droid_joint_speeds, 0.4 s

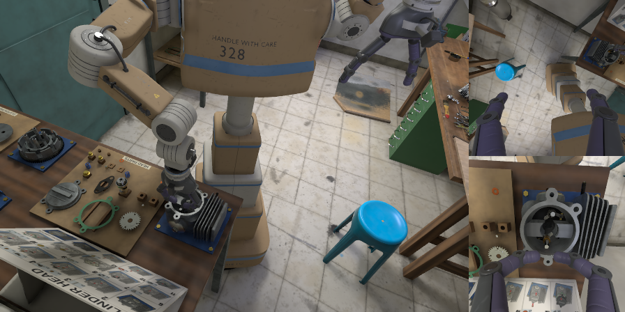R joints 93 21 -114 88 -67 3 93, 411 -207 99, 0 0 -100, 45 90 0, 19, tips 0 -18 130, 0 17 131. L joints 164 11 -140 94 -64 69 -114, 345 221 485, 0 0 -100, 0 -100 0, 126, tips 0 75 146, 0 -74 147. Torso joints 637. Base. Camera 841 -165 790, -66 14 -74, 9 99 10

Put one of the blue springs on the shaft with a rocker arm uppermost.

[0.01, 0.00, 0.01, 0.00, -0.01, 0.01, 0.00, 0.85, 0.000, 0.000, 0.000, 0.000, 0.000, 0.000, 0.00, 0.00, 0.00, 0.00, 0.00, 0.00, 0.00, 0.00, 0.000, 0.000, 0.000, 0.000, 0.000, 0.000, 0.000, 0.000, 0.000, 0.000]
